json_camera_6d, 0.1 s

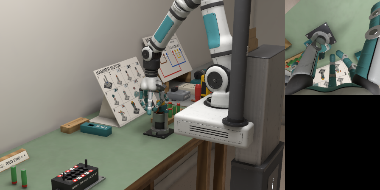R 39 59 2011, 0 96 27, -92 -11 37, 21, tips 0 -19 147, 112 -36 129, 11 15 147, -11 15 147, -112 -36 129. Base. Camera 1594, 0 -96 -27
{"arm": {"position": [0.039, 0.059, 2.011], "rotation": [-0.387, 0.253, -0.887, -0.922, -0.107, 0.371], "gripper": 0.021, "thumb": [0.000, -0.019, 0.147], "index": [0.112, -0.036, 0.129], "middle": [0.011, 0.015, 0.147], "ring": [-0.011, 0.015, 0.147], "little": [-0.112, -0.036, 0.129]}, "base": [0.000, 0.000, 0.000]}

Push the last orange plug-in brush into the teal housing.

{"arm": {"position": [0.039, 0.029, 2.003], "rotation": [-0.386, 0.254, -0.887, -0.922, -0.109, 0.371], "gripper": 0.021, "thumb": [0.000, -0.019, 0.147], "index": [0.112, -0.036, 0.129], "middle": [0.011, 0.014, 0.146], "ring": [-0.011, 0.015, 0.147], "little": [-0.112, -0.036, 0.129]}, "base": [0.000, 0.000, 0.000]}
